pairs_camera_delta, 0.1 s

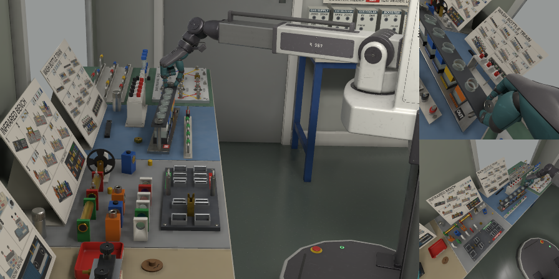R -144 -209 2420, -2 92 39, -94 11 -33, 6, tips 16 30 121, 15 68 123, 7 34 80, -8 30 73, -17 31 64. Base. Camera 849, 3 -92 -38

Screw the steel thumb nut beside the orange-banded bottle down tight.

position x=-2 y=-1 z=+0 rotation rx=-0.3 ry=-14.6 rz=-5.4 grip=-6 thumb thumb_x=+0 thumb_y=+11 thumb_z=-3 index index_x=+1 index_y=-10 index_z=-2 middle middle_x=+0 middle_y=-1 middle_z=-4 ring ring_x=+0 ring_y=+0 ring_z=-3 little little_x=+1 little_y=+0 little_z=-3 | base forward=+0 left=+0 turn_left=+0.0
